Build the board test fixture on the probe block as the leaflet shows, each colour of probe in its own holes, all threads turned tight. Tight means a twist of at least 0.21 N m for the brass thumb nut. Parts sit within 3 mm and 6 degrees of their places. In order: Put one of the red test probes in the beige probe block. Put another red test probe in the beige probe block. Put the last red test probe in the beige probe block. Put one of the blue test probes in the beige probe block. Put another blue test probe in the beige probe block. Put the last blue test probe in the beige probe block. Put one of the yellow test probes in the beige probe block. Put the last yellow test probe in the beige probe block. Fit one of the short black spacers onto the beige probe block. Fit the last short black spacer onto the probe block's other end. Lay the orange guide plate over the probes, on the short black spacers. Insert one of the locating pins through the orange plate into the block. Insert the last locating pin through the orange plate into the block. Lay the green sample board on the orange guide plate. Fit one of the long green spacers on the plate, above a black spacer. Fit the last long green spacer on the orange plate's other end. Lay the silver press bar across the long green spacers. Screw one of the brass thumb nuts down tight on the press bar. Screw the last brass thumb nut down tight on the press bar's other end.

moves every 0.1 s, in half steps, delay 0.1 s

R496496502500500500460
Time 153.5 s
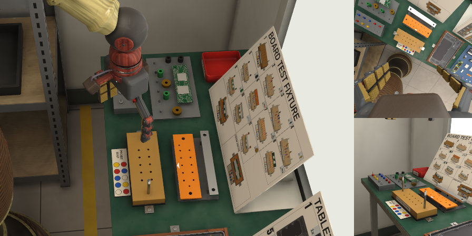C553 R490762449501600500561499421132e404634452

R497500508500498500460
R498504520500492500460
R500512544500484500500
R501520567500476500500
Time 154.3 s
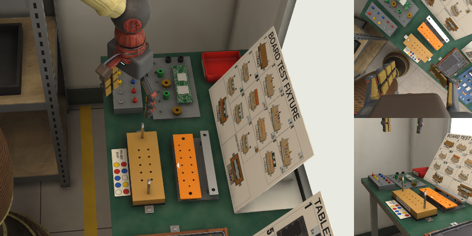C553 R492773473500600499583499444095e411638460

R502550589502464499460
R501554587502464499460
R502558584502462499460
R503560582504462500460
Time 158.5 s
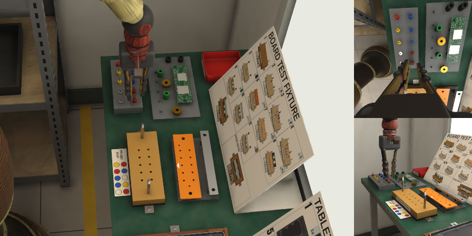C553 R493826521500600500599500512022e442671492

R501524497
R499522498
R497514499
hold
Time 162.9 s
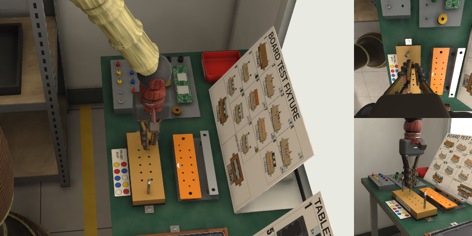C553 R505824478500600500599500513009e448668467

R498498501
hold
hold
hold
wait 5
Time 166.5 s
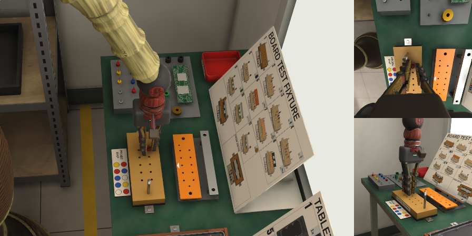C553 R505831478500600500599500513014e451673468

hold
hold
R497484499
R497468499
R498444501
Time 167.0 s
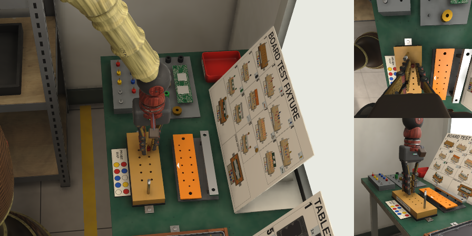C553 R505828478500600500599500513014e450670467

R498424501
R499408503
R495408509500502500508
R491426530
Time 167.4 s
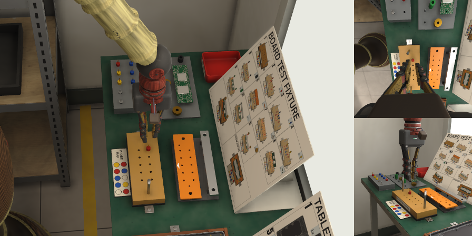C553 R504811479501600500599499513014e440659466

R487450554
R482478578
R478498590
R478514595
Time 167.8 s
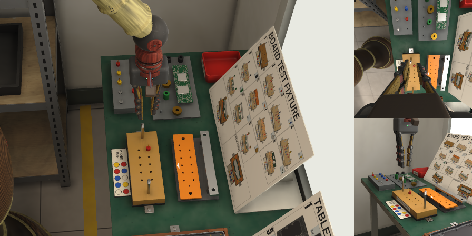C553 R501805495500600500599500512022e436656473

R477524593
R475532592
R476536589
R478542584
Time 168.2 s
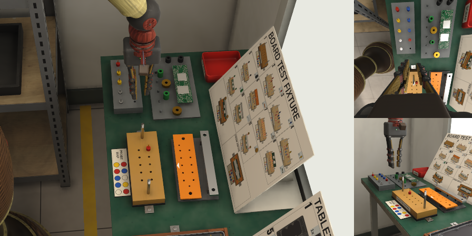C553 R496812515500600499599500512022e437661485

R481544576
R484544559
R488540542
R494530520
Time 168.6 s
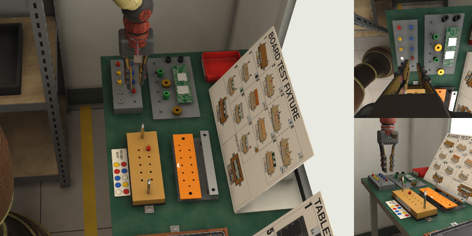C553 R492822529500600499599500512022e439669495

R498518505
R499508498
hold
R499498498500500500500
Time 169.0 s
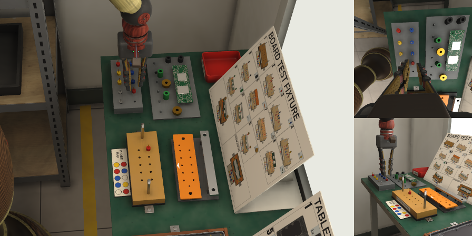C553 R492825530500600500599500512022e440671496

hold
hold
R499496498
hold
R500496496
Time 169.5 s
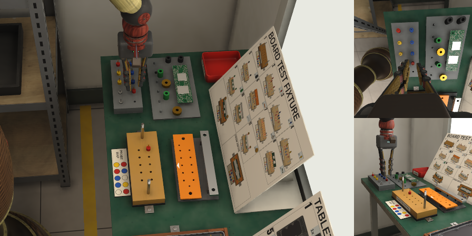C553 R492825530500600500599500512022e440671496

R500496496
hold
R499496498
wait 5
R499504498
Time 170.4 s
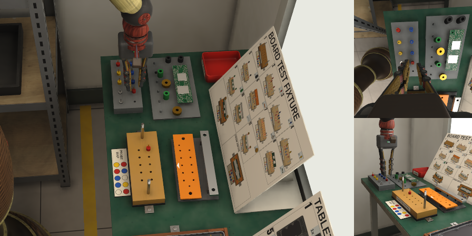C553 R492825530500600500599500512022e440671496

R499514498
R497524499
R497526499
R499522498
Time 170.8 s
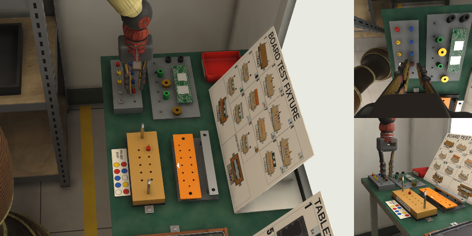C553 R492830530500600500599500512022e442674497

R499512498
hold
hold
R499498498500500500478
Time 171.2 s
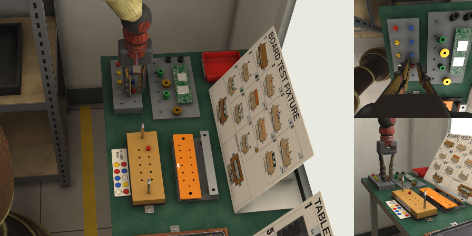C553 R492832530500600500599500512022e443676498

hold
hold
hold
hold
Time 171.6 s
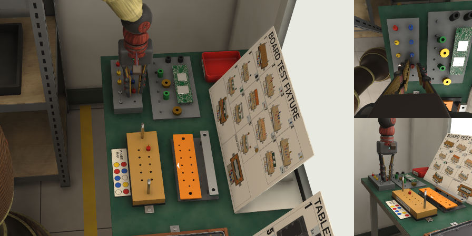C553 R492832530500600500599500512021e443676498

hold
hold
hold
hold
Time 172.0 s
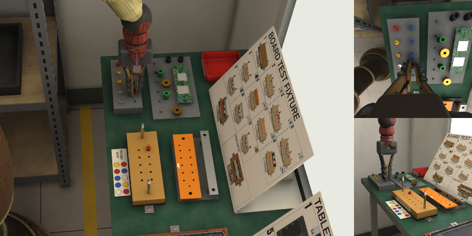C553 R492832530500600500599500512009e443676498

hold
R499482498
R499464498
R499442498
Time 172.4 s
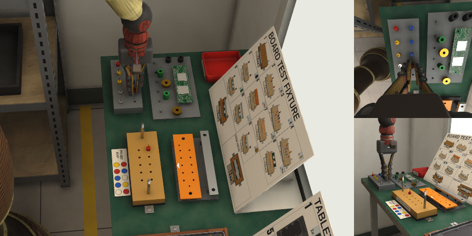C553 R493829530500600500599500512009e441674497

R499424494
R504410479
R506406458
R511414434
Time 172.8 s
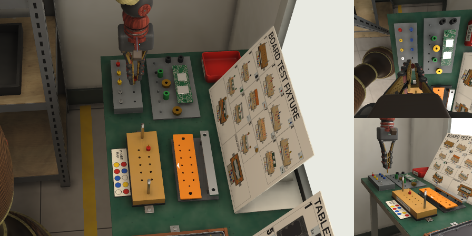C553 R493811525501600500599499512009e434661490

R516428417
R519444404
R520456397
R519466393
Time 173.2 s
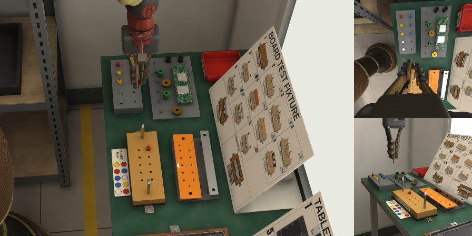C553 R497798506500600501599500512009e430653477

R518476392
R519486389
R519496389
R520508391
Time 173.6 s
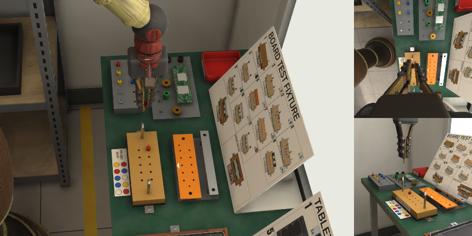C553 R502795482500600501599500512009e431651466

R518518392
R516536397
R514552407499500498500
R510574432
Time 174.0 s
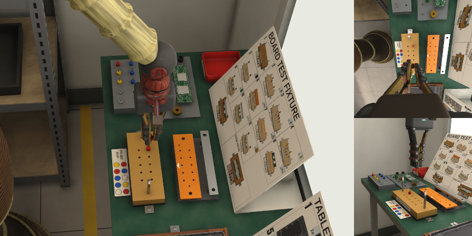C553 R506803460499600501599500512009e437655456

R507588456
R500588480
R498572495
R496550500
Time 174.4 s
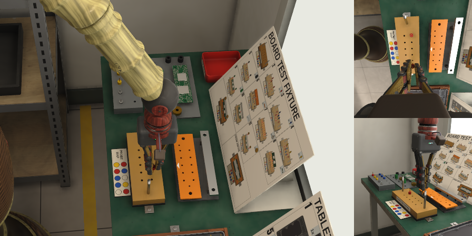C553 R508821454500600500599500512009e447666453

R496528500
R497510499
hold
hold
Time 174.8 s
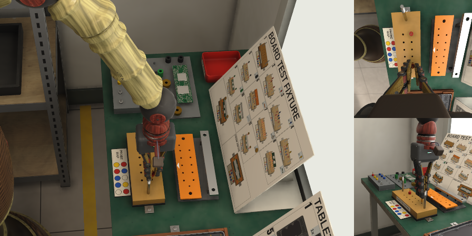C553 R508825454500600500599500512009e449669453

hold
hold
hold
R496498502
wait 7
R498498501
R498502501
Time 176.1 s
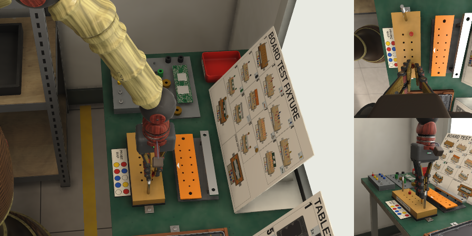C553 R508825454500600500599500512009e449669453

R496504500
R496504500
R497504499
hold
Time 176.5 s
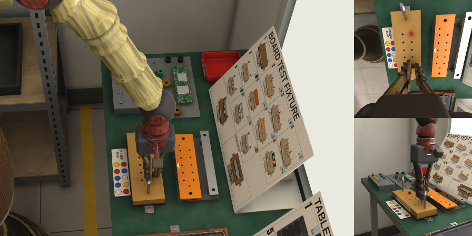C553 R508827454500600500599500512009e450670453

hold
R496496502
hold
hold
hold
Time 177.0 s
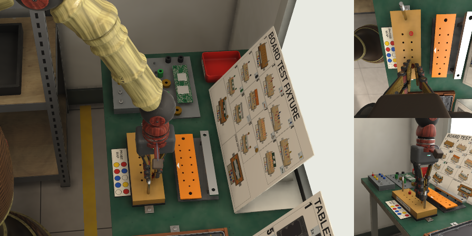C553 R508827454500600500599500512009e450670453

R498504501
R498514501
R498516501
R498512501
R497506499
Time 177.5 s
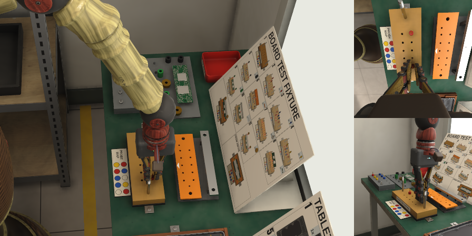C553 R508830454500600500599500512009e452673453

hold
hold
R498498501500498500510
R498498501500498500505
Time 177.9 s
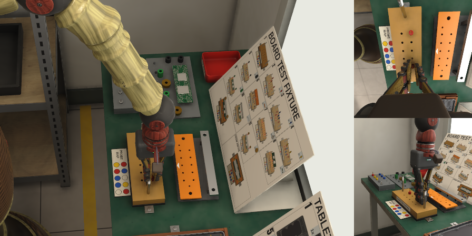C553 R508831454500600500599500512009e452673453

hold
hold
hold
hold
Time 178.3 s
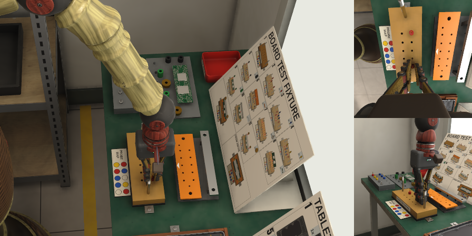C553 R508831454500600500599500513014e452673453

hold
hold
hold
R497484499
R497466499
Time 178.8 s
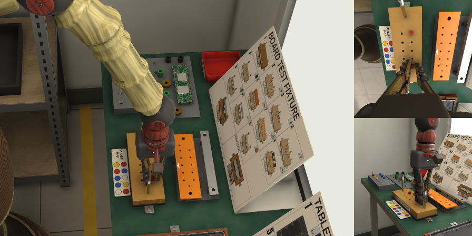C553 R508831454500600500599500513014e452672453

R498444501
R494430507
R490430526
R484440553498500501508
